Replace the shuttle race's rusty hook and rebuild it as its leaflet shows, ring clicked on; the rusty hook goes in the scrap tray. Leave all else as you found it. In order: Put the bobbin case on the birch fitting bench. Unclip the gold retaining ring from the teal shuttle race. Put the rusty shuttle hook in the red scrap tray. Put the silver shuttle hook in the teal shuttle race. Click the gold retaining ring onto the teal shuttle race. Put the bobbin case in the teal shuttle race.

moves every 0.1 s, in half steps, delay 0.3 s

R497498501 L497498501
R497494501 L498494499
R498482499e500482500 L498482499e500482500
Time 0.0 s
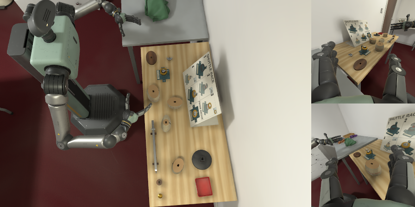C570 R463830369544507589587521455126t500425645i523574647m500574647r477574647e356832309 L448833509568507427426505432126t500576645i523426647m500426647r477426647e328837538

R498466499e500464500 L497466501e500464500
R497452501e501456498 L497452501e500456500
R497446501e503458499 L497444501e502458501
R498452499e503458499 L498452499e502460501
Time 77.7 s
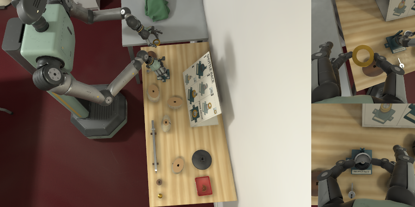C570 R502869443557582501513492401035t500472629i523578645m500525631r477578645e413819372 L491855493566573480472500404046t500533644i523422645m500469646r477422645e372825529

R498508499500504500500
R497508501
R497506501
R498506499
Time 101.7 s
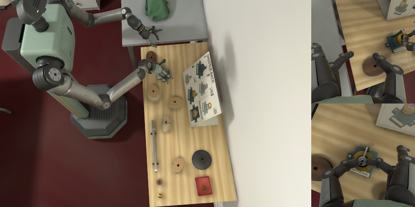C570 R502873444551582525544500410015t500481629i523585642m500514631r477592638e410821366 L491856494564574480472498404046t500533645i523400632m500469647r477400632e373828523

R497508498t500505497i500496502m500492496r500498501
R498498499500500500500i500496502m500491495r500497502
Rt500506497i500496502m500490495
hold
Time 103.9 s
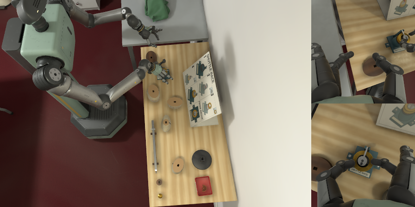C570 R502873444552582525544500410039t500471629i523594636m500527631r477596635e410821365 L491856494564574480472498404046t500533645i523400632m500469647r477400632e373828523

R498492499i500501499
R498482499r500502498
R490468494i500503498
R477456488502500497500i500503497
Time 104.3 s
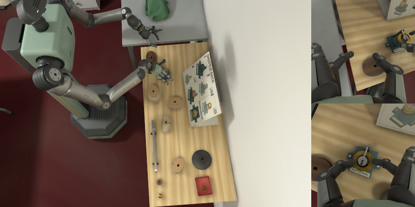C570 R502873444552582525544500410041t500470629i523599632m500528631r477601631e410821366 L491856494564574480472498404046t500533645i523400632m500469647r477400632e373828523

R462444482502500492500i500502498
R451430477503500490500e467516469
R449430476505500491500e466516471
R452438478505500491500
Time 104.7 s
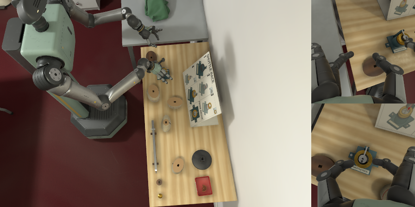C570 R499866442553581526544500410041t500470629i523602630m500528631r477601631e406823362 L491856494564574480472498404046t500533645i523400632m500469647r477400632e373828523

R460458481501500494500
R467478485500500496500
R474492489
R482498491501500498500
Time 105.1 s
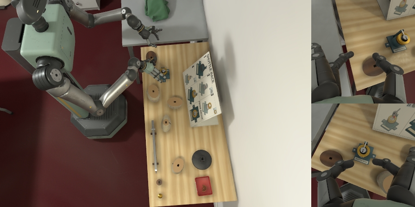C570 R489851438559576529544500410041t500470629i523603629m500528631r477601631e398827356 L491856494564574480472498404046t500533645i523400632m500469647r477400632e373828523

R490498494
R493500496
hold
hold
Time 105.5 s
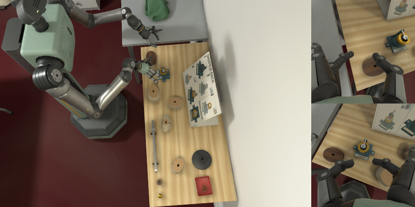C570 R484850435560575529544499410041t500470629i523603629m500528631r477601631e395827353 L491856494564574480472498404046t500533645i523400632m500469647r477400632e373828523

hold
hold
hold
hold
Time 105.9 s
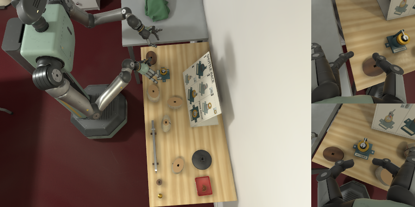C570 R484850435560575529544499410041t500470629i523603629m500528631r477601631e395827353 L491856494564574480472498404046t500533645i523400632m500469647r477400632e373828523

hold
hold
hold
hold
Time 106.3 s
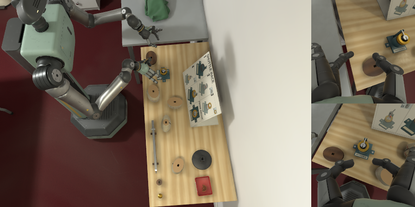C570 R484850435560575529544499410041t500470629i523603629m500528631r477601631e395827353 L491856494564574480472498404046t500533645i523400632m500469647r477400632e373828523

hold
hold
hold
hold
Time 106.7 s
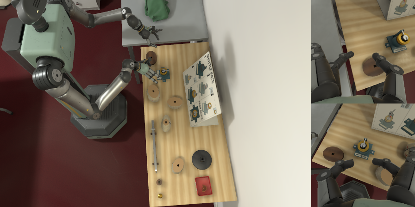C570 R484850435560575529544499410041t500470629i523603629m500528631r477601631e395827353 L491856494564574480472498404046t500533645i523400632m500469647r477400632e373828523

done
